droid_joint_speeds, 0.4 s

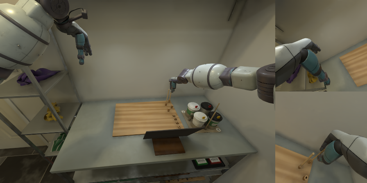R joints 103 44 -120 66 69 -30 51, 921 -423 176, 10 -1 -100, 99 -13 10, 8, tips 22 39 153, 24 80 154, 9 54 93. L joints 90 39 -47 100 56 -103 43, 744 196 561, 0 0 -100, -100 0 0, 119, tips 22 14 152, 30 -130 154, 6 -130 154. Torso joints 552. Base. Camera 139 -10 748, 81 -10 -58, -12 -99 0

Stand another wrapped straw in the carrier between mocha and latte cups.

[-0.01, -0.01, 0.00, -0.01, 0.02, 0.00, -0.02, 1.00, -0.002, 0.014, 0.000, 0.000, -0.011, 0.000, 0.000, 0.000, 0.000, 0.00, 0.00, 0.00, -0.01, 0.00, 0.00, 0.00, 0.00, 0.000, 0.000, 0.000, 0.000, 0.000, 0.000, 0.000, 0.000, 0.000, 0.000, 0.000, 0.000, 0.000]
